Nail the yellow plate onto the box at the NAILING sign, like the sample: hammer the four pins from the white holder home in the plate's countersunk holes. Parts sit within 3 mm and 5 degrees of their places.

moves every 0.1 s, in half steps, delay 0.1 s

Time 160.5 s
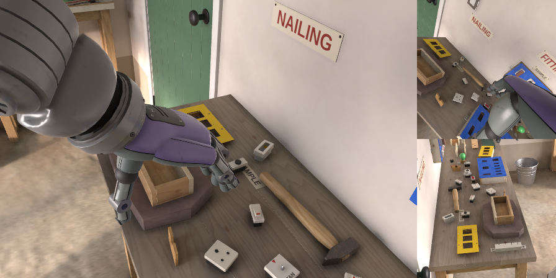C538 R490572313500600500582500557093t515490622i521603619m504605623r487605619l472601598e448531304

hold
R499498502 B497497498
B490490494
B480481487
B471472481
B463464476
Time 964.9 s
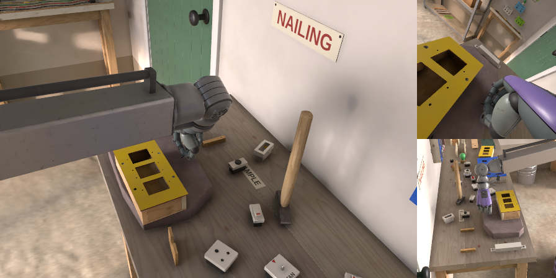C538 R491639403506599488456514589000t517542603i521551602m505542612r491530573l482531565e482582372

Rm500490491
Rm500493492
hold
Rm500495493
Rt501503499
Rm500495493
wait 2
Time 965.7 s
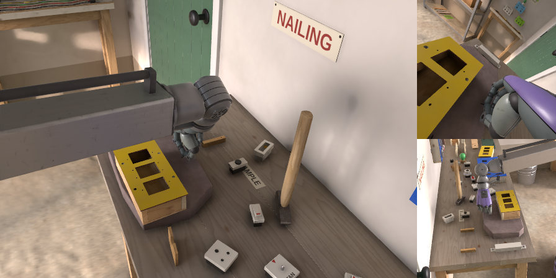C538 R491639403506599488456514589000t517542603i521551602m505534603r491530573l482531565e482582372

Rm500496493
Rm500500497
Rm500496493
Rm500495492
hold
Rm501495492
hold
Rm500495492
Rm500495492
hold
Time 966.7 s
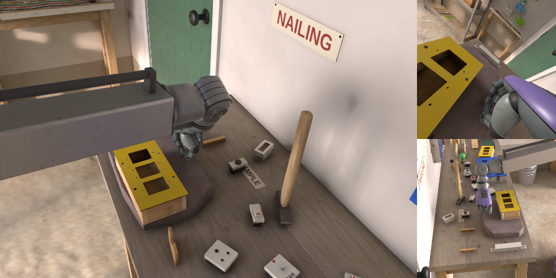C538 R491639403506599488456514589000t517542603i521551602m505534601r491530573l482531565e482582372

Rm500496493
Rm500496493
Rm500496493
Rm501497493
hold
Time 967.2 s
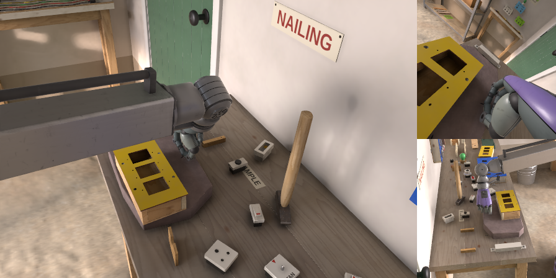C538 R491639403506599488456514589000t518542603i521551602m505532597r491530573l482531565e482582372

R499498497500502500500m501497493
R499500497500508500500m500497493
R498502496500516500500
R496506495500526500500m500497493
R496508495500532500500m500497493
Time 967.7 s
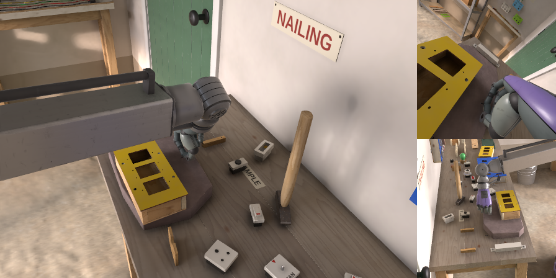C538 R490639403505599487461514591000t518542603i521551602m505531593r491530573l482531565e481583372

R496510495500536500500
R498510496500534500500
R498508496501526498500
R498508496501518498500
R498506496
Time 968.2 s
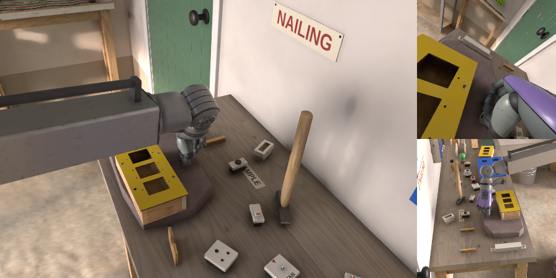C538 R490642403502599486486514598000t518542603i521551602m505530590r491530573l482531565e476585369

R497506498
hold
hold
R499496497500500500500
hold
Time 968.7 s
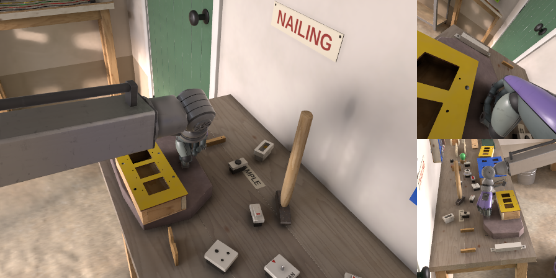C538 R489644403501599486490514599000t518542603i521551602m505530589r491530573l482531565e475586368

hold
R499490497
R499484497
R499478497
R499478497
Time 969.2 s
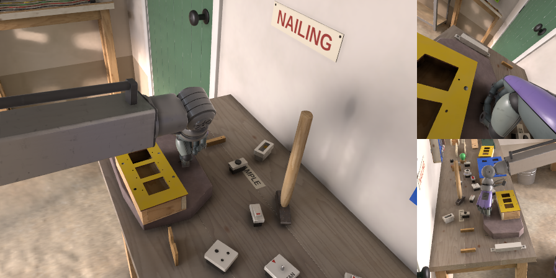C538 R490642403501599486490514599000t518542603i521551602m505529588r491530573l482531565e475585368

R498480499
R498482499
hold
R499492497
hold
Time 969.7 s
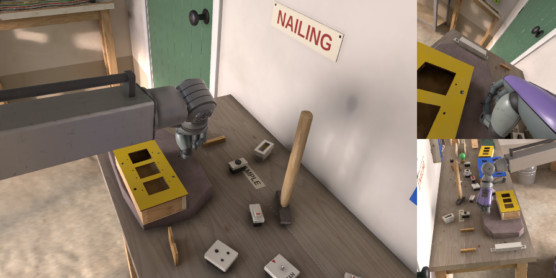C538 R490638403501599486490514599000t518542603i521551602m505529588r491530573l482531565e475582368

hold
hold
R499488497507504500500
R499476494514510500500
R497462493520518499500
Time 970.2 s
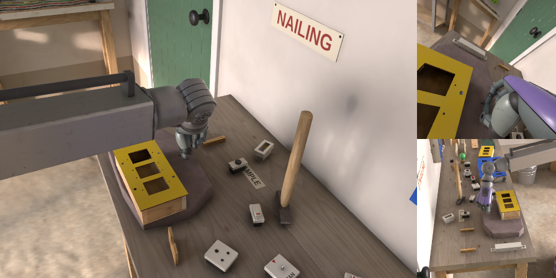C538 R490637403501599489492511599000t518542603i521551602m505529588r491530573l482531565e475581368

R496452492520526494500
R493448496512532489500
R492450497504534483500
R490454501499534480500
R490460501494532477500
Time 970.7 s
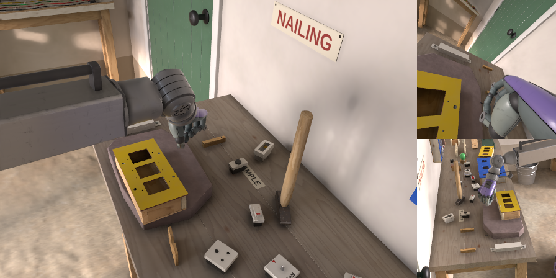C538 R489626402508600498516501599000t518542603i521551602m505529588r491530573l482531565e465575361

R490468501492526473500
R490474501489520469500
R490480501486516467500
R489484502484514466500
R490486501485514464500
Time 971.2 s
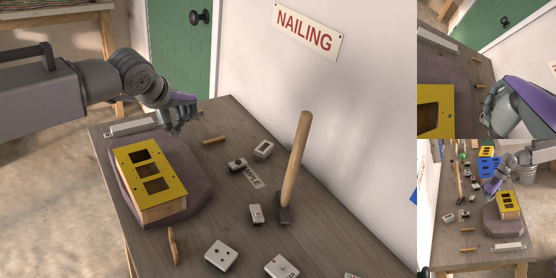C538 R488619403531594486536503593000t518542603i521551602m505529587r491530573l482531565e448569365

R490486501485512464500
R490486501484512466500
R492486502484514466500
R493488500484514466500
R492488502484512466500
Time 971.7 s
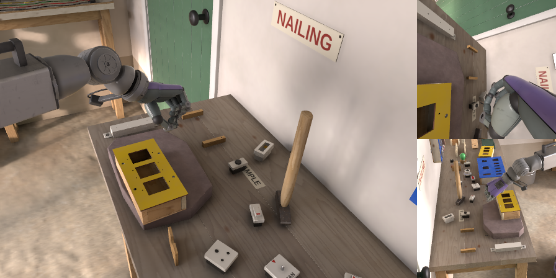C538 R486616403554579469547502588000t518542603i521551602m505529587r491530573l482531565e433571373

R493490500486510470500
R496490499491508477500
R497494498494506487500
hold
hold
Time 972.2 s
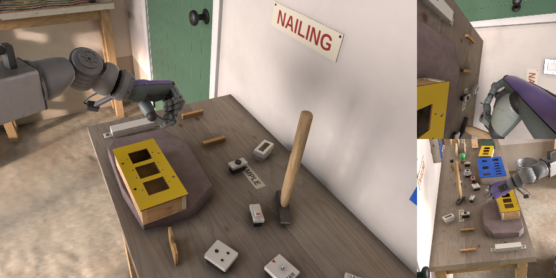C538 R485614403565564459554500584000t518542603i521551602m505529587r491530573l482531565e424576379

hold
hold
hold
R499500497
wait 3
R499496497
hold
Re501500498
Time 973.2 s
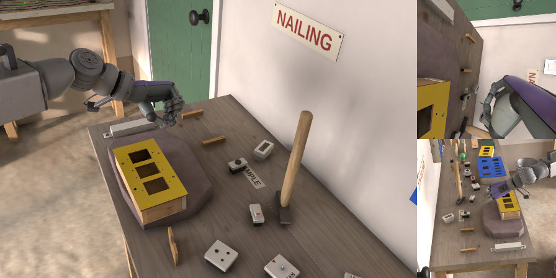C538 R485614403565564459554500584000t518542603i521551602m505529587r491530573l482531565e424576379

Re500502500
Re501504498
Re500504500
Re502502501
R501494498e500502500
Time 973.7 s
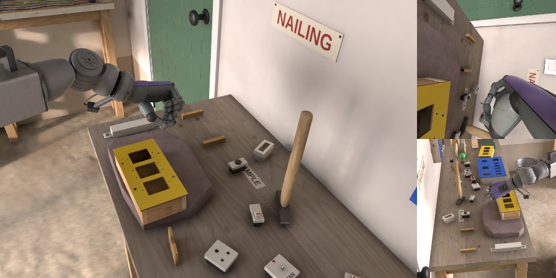C538 R485614403565564459554500584000t518542603i521551602m505529587r491530573l482531565e424577379

Re502504501
Re503506499
Re500506500
Re499506497
Re500506500
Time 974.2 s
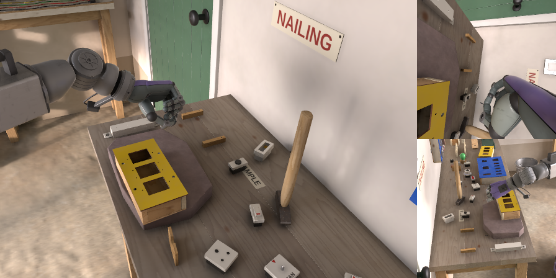C538 R486614403565564459554500584000t518542603i521551602m505529587r491530573l482531565e424578379

Re500506500
Re500506500
Re500506500
Re500506500
Re500506500
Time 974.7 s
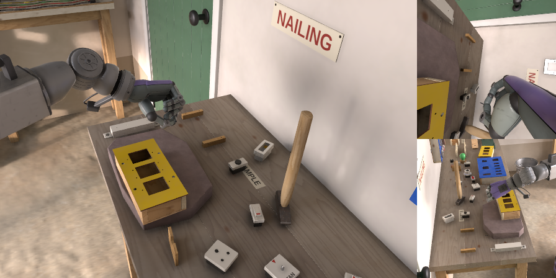C538 R486614403565564459554500584000t518542603i521551602m505529587r491530573l482531565e424580379

Re500506500
Re500508500
Re500506500
Re500506500
Re500506500
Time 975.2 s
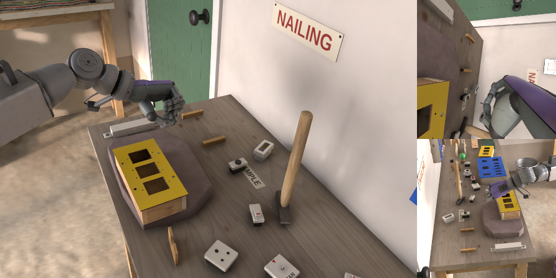C538 R486614403565564459554500584000t518542603i521551602m505529587r491530573l482531565e424581379

R499498497e500508500
Re500510500
Re499506502
Re502506501
Re499504502
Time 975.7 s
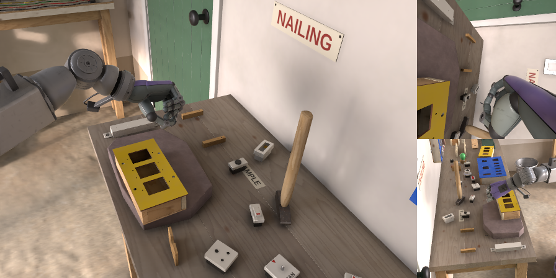C538 R486614403565564459554500584000t518542603i521551602m505529587r491530573l482531565e425583379

R499500497
Re500504500
hold
Re499504502
hold
